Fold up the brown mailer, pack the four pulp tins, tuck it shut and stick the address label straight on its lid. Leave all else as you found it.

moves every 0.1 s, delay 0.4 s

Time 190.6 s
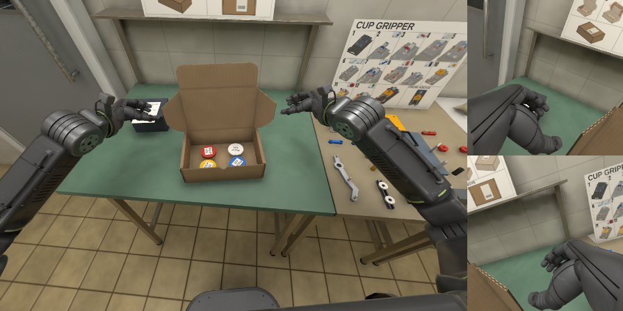C550 R539583367424553537544500590043t512512605i518567606m504567605r490567602l477569592e608591277 L444583359570553548557500418043t513488605i517432606m504433605r490433602l477430592e390591260

R485499495500480501500 L518499499500525499500t500501500
R486499497500480501500 L517499500500525499500t501502500
R487499498500480501500 L516499501500526499500
R487499499500479500500t501498500 L515498501501524499500
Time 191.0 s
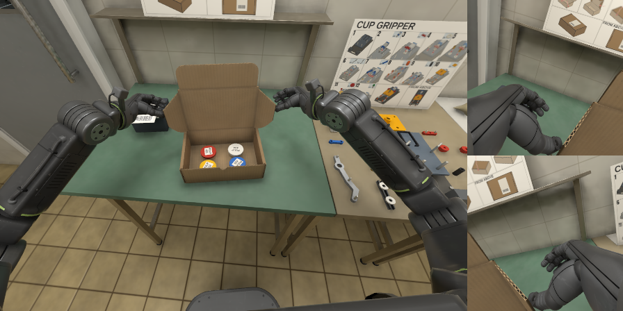C550 R531583369420553526531500595043t512512605i518567606m504567605r490568602l477569592e604591281 L453584362576554536543500410043t512488605i517432606m504433605r490432602l477430592e393590266

R487499499500479500500t502498500 L511498500501518500500t502502500
R487499499500479500500 L507498499501511500500i500501500
R486498498500479500500 L507498499500511500500t503501500
R486498498501479500500m500499500r500499500 L509499500500514500500t503500500i500500499l500501500
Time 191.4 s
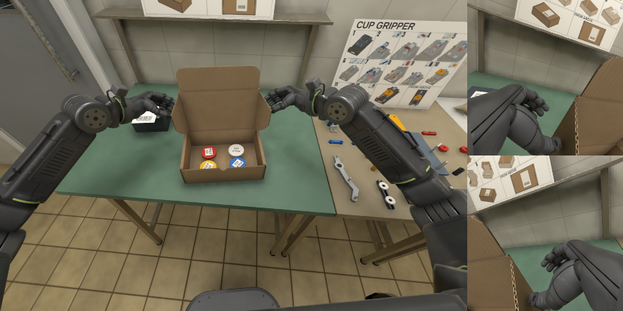C550 R526584367416553508509500600043t511512605i518567606m504567605r490568602l477569592e604588284 L459584362583553514517499401043t511488604i517432606m504433605r490432602l477430592e394587270

R486499498501478500500t503500500 L512499501500519500500t502498500i500501499
R486499499501478500500t502500500i500499500l500499500 L514499501500521500500i500501500m500501500r500501500
R485499499500478500500t502506500i500497500m500499500 L515499501500522500500t502494500i500503500
R485499499500478500500t502511499i500495499m500498499 L515499501500522499500t502488500i500506500m500503500l500501500
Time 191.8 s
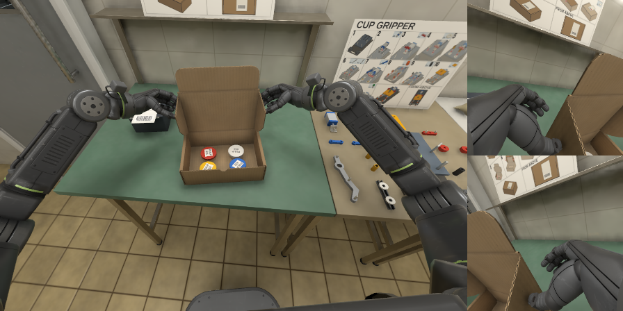C550 R522584367416553488486501599044t511511604i518567606m504567605r490568602l477569592e600587289 L462583362585553499499500400045t511490604i517433606m504433605r490432602l477430592e396586273

R484499498500478500500t502516498i500492499m500496499 L515499501500522499500t503481498i500509499m500505499
R485499498500479500500t502500500i500501500m499500500e474486523 L515499501500521500500t502499500i500498500m499500500e522485525
R489500498500485500500m500501501e482487517 L511500500501515500500t502504500m500498500
R493500499t502492501 L507500499501509500500t502509501
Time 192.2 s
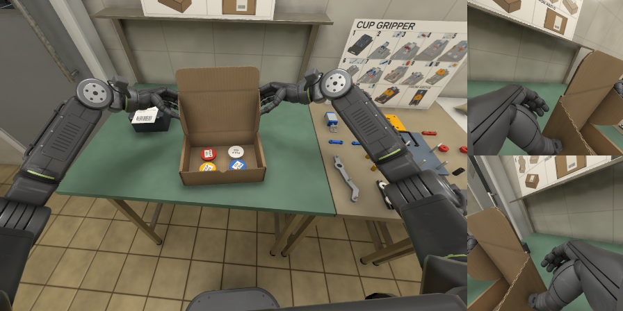C550 R518583366421553469463500593044t511510604i518566606m504566605r490567602l477569592e593586295 L466584362583553481478499402044t511490604i517434605m504433605r490433602l477431592e401586280

R497499498t503496501m500501500 Lm500499500
Lt503502500
R499499498500500500500t503501501 Lt503500500
Lt503498500
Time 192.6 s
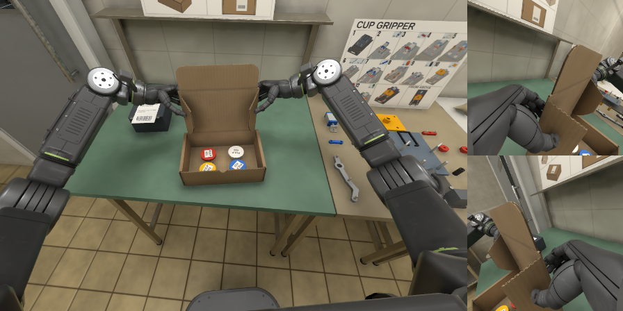C550 R514583365430553451443500582038t511514604i518564605m503565605r490567602l477568592e585583301 L470583362576553463457500410037t511485604i517436605m503435605r490433602l477432592e408583288

Rt504504500
R500500498501501500500t503501500i500499500r500497500l500498500 L501499498501499501500t502498500r500502500l500501500
R500501491507502500500t502508499i500496499m500498499r500493500l500493500 L501500491506498501500t501490500i500504500m500502500r500506500l500506500
R500503482513504501500 L502502483513497501500t502481498i500509499m500504499
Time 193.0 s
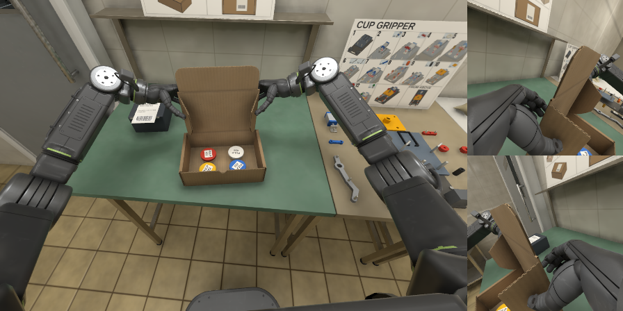C550 R513583365432553449440500580045t511508605i518565605m503566605r490567602l477568592e585582302 L470583362575553460453500412045t512491604i517434605m503434605r490433602l477432592e409582289

R501504475518505501500t501508500i500496500m500497500r500495500l500495500 L502503476518496501500t503471494i500514498m500507499
R501504471521506502500t501507499i500496500m500497500r500496500l500497500 L503504473521496501500t503473492i500513497m500507498
R501505473522504502500t500501501i500503501m500501501r500505500l500505500 L503505474522497501500t500508501i500495501m500498501r500496500l500496500
R500506476522503502500 L503506476522499501500t499516502
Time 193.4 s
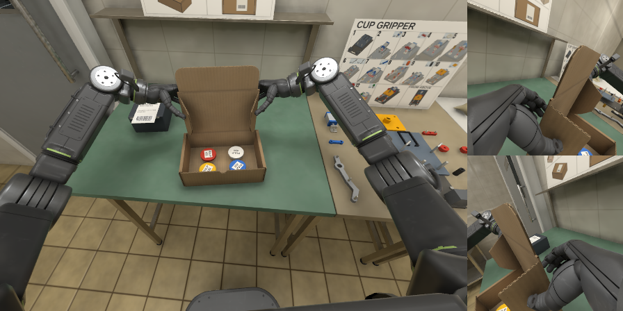C550 R513583365432553450440498580044t512509605i518564605m503566605r490564602l477566592e585582302 L470583361575554462454501411044t512491604i517434605m503434605r490435602l477433592e408582288

R501508478522501502500i500504500 L502508479522500501500t499521503i501490501
R501509480522501502500t501500500 L502509480522500501500t500514501i501495500
R501510480523500502500 L502510481523500501500
R501511481522500502500t501501499 L502509481521500501500t500503500
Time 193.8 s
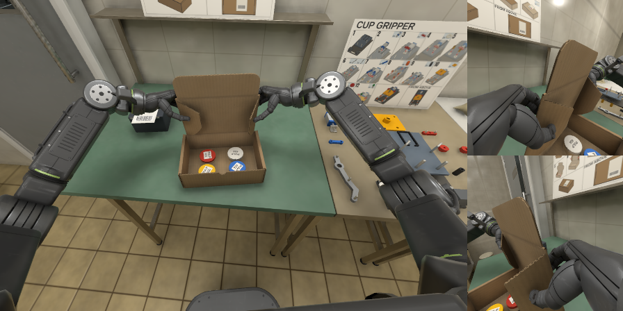C550 R513585358429561466445480581035t513515604i518562605m503563605r490559602l477561592e593588293 L471585355576561477457519412017t514471602i517443604m503441604r490438602l477437592e402588279

R500508486516500501500t500502499i500497500 L501507486516500501500t500488500i500503500m500502500r500505500l500503500
Rt500503500i500499500m500499500r500498500l500499500 Lt501470495i499512499m500506499l500504500
Rt500508499i500496499m500498499r500496500l500496500 Lt504456486i499522496m500511497
Rt501515498i500492499m500496499r500496500 Lt504459483i499527493m500511496
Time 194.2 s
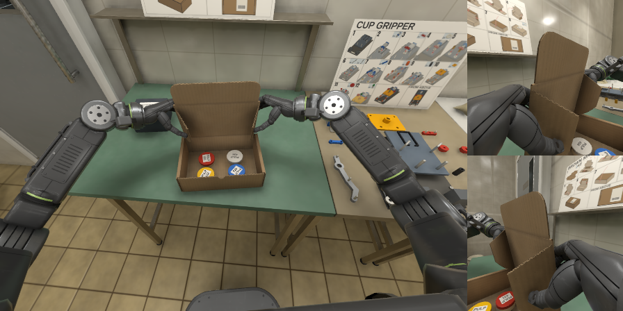C550 R514587352427566482446460574041t513513605i518568605m503565605r490565602l477567592e598593285 L472588349575566493457540419047t513494605i518432605m503436605r490435602l477434592e399593270

Rt500513498 L501500499500501500500t502483493i500517496m500505498
Rt500508499r500498500l500498500 Lt499498500i500514497m500505500r500506500l500506500
Ri500493500m500498500r500497500l500497500 Lt497506504i500509499m500501502r500507500l500508500
Rt500503500i500495500 Lt497509504i500506500m500500502
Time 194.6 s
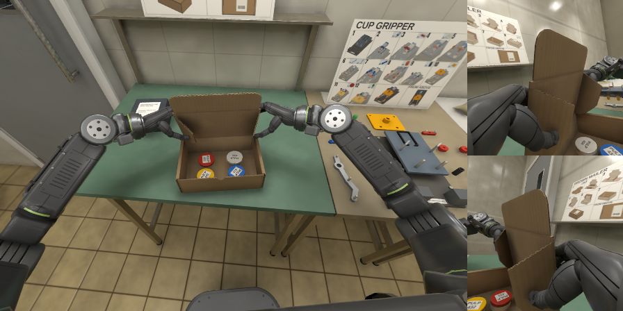C550 R514589350426567492447450568040t513514604i518568605m503564605r490564602l477565592e599596281 L472589347574567502457550425023t513473603i518435605m503441604r490439602l477437592e398596266

Rt500502500r500497500 Lt497509503i500503499m500497501
Rt500501500l500498500 L500501499t498508502i500501500m500497501
Ri500497500 Lt498505501
Rt500501500i500498500 Lt499503500i500501500
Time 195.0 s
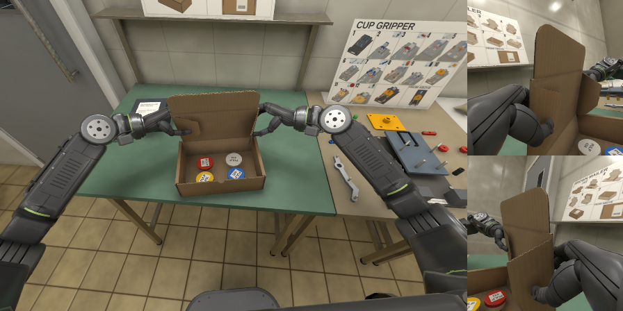C550 R514589350426567492447450568031t513520604i518565605m503561604r490560602l476562592e600596281 L472589347574567502457550425007t515465600i517443605m503449603r490444602l477442592e398596266

Rt499500500m500501501 Lt499502500i500501500m500499500
Li501500500
hold
hold
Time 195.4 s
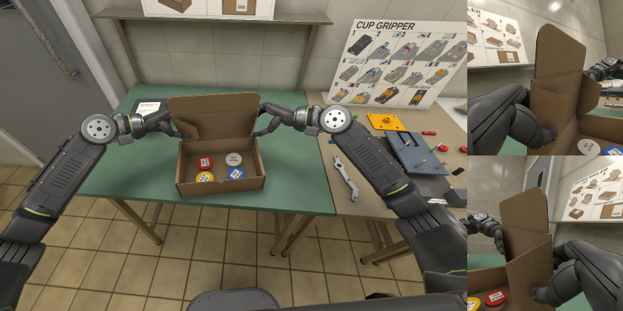C550 R514589350426567492447450568031t513519604i518565605m503560604r490557602l476559592e599596281 L472589347574567502457550425020t513477604i517442605m503446605r490447602l477445592e398596266

Rt501500500i500498500 Lt499500500m500499501
Li499500500
Lt500495499i499504499m500501500
Lt501487497i499508498m500503499
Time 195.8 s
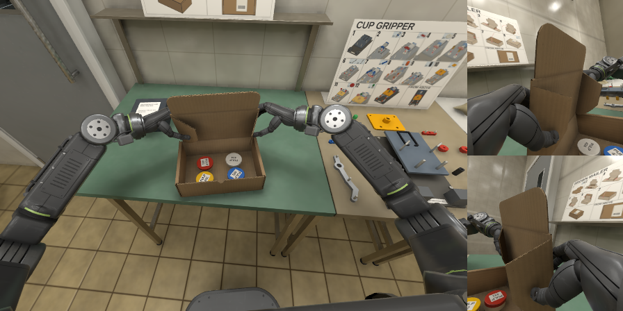C550 R514589350426567492447450568032t513518604i518565605m503561605r490557602l476559592e599596281 L472589347574567502457550425024t512480604i518441605m503445605r490447602l477445592e398596266

Lt501483495i500510497m500504498
Lt501492498i500506499m500502499
Lt500497500i500506500m500501500r500502500l500502500
Rt499501500 Li500505500
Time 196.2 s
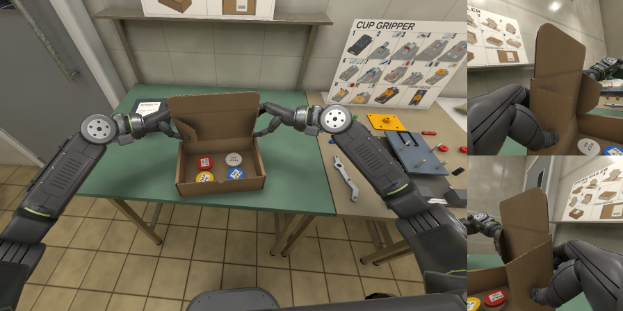C550 R514589350426567492447450568033t513518604i518566605m503561605r490557602l476559592e599596281 L472589347574567502457550425026t512480604i517440605m503444605r490447602l477445592e398596266

Lm500501500r500503500
Lt500496499i500507498m500502500
Rt500501500 Lt500493498
Lt500491497i500508497m500502499
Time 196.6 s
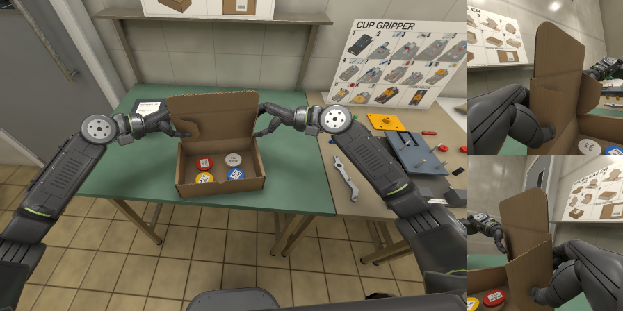C550 R514589350426567492447450568033t513518604i518566606m503561605r490557602l476559592e599596281 L472589347574567502457550425014t513472603i517444604m503447604r490447602l477446592e398596266

Lt501489496i500509497m500502499
Lt501489496i500510497m500502499
hold
R500501497502500500500 L500500496502500500500t501490497i499512497m500503500r500501500l500502500
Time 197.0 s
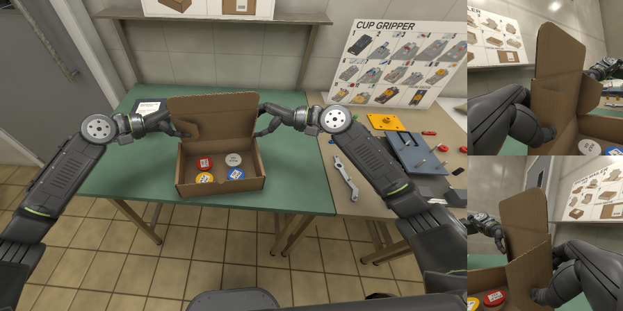C550 R514589350426567492447450568033t513517604i518565606m503561605r490557602l476559592e599596281 L472589347574567502457550425013t513473603i518445605m503449604r490450602l477447592e398596266

R500502494505500501500 L501501494505500501500
R501503492507500501500 L501502492507500501500t501490497r500502500l500503500
R501504491509500501500 L501503491508500501500t501489496i500513496m500502500r500502500
R501504491509500501500 L501504490509500501500t501488496r500502500l500502500
R500505491509500501500 L501504490509500501500i500513496
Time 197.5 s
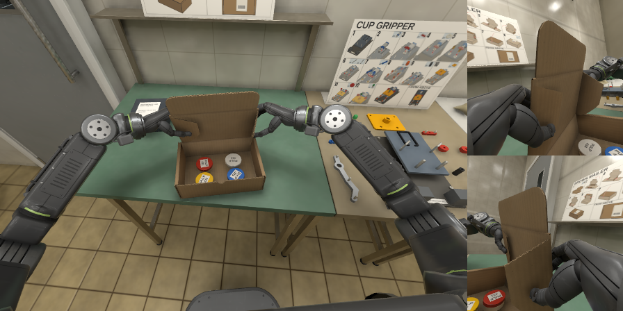C550 R514589349426567492447450568033t513517604i518565606m503561605r490557602l476559592e600596281 L472589347574567502457550425008t513469602i518446604m503451603r490450602l477447592e398597266

R500505491509500501500 L502505490509501502500t501487495i499514495m501503499r500501500l500502500e498504490
R500506491509500501500 L502505491509501502500r500501500e498504491
R500506492509500502500 L502505491509501502500
R500506492509500502500 L502506491509500501500m500504498
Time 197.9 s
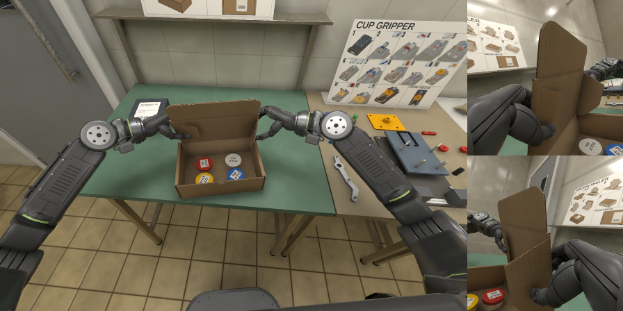C550 R514591348426567497447444564033t513517604i518565606m503561605r490557602l476559592e600598278 L472590345574567508457556429007t513469603i518447605m503453604r490452602l477450592e397598263

R500505494507500501500 L501505493507500501500
L501503495
hold
hold
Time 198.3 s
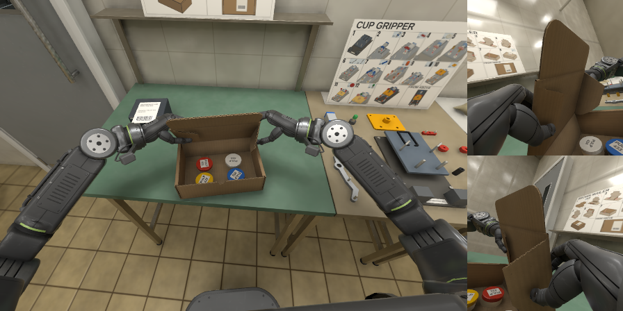C550 R514592345425566504448437558033t512517604i518565605m503561605r490557602l476559592e601601274 L472591342573567514456562435006t513469603i517448604m504453604r490453602l477452592e397599260

hold
R500502497502500501500 L501502497503501500500
R500504496505500501500 L501504496506501501500
R500506496507500501500 L501505496509501501500
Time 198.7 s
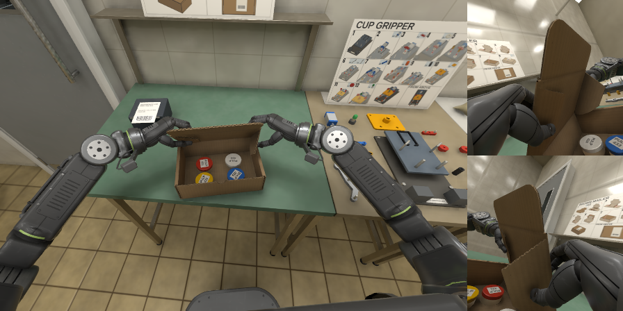C550 R514593344424565508448433554033t512517604i518564605m503561605r490557602l476559592e600602271 L472592341572567519455565439006t513469603i516448604m503453604r490454602l477452592e397601257

R500506498508500501500e496506494 L501506497510500502500
R499507501508500501500 L500507499510500502500
R499507503508500501500 L500507501510500502500
R499507505507500501500 L500508504510500501500t499487496i501512496m500504498
R498507506506500501500 L500509506510500501500
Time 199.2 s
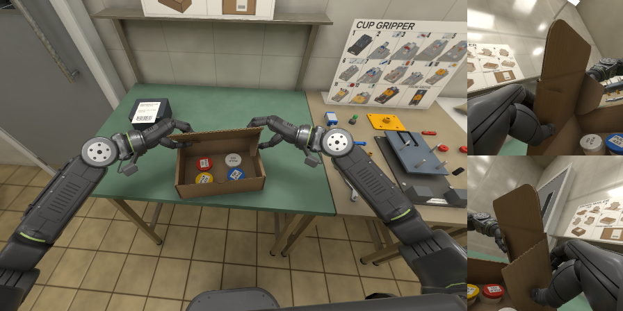C550 R515594344424564510449431551033t512517604i518564605m503561605r490557602l476559592e600604270 L473593341572566522455568442006t513469603i516448604m503453604r490454602l477452592e397602256

R498506507506500501500 L500508507510500501500
R499505507505500500500 L500507507510500502500
R499503505504500500500 L500506505
Rt500497500i500501500m500504500r500508500l501508500
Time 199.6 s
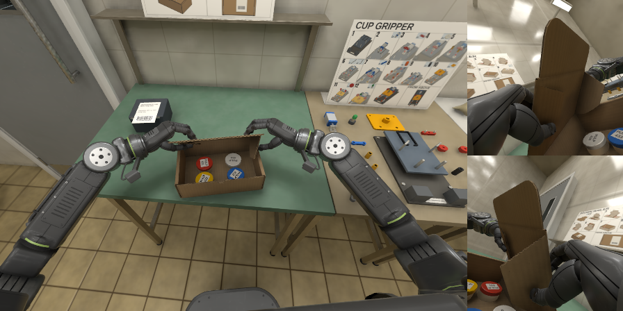C550 R514597345423562516450426545033t513517604i518564605m503561605r490557602l476559592e598606269 L472595341571564529454573450005t514469603i517448604m503454603r490454602l477452592e399605255

hold
Lt497488495m501504498
Rt500499500
hold
